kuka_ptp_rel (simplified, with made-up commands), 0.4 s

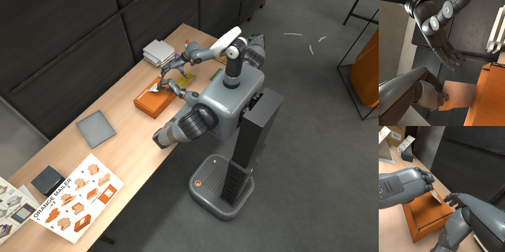R joints 20 66 -40 123 60 -41 18, 515 -141 1029, -3 24 -97, 79 60 12, 96, tips 16 -29 114, 31 121 114, 6 123 115, -20 122 111. L joints 34 16 -84 82 -63 -97 76, 523 -18 1045, 79 51 -35, -54 31 -78, 0, tips 24 -45 122, 24 -56 125, 6 -52 123, -13 -48 121. Torso joints 808. Base. Camera -260 629 2237, 34 -39 -86, -79 -61 -4

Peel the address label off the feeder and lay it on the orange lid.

L: PTP_REL {A1 -2.12, A2 -0.62, A3 -0.50, A4 -0.47, A5 0.72, A6 0.30, A7 0.48}
L: GRIP(0.5)
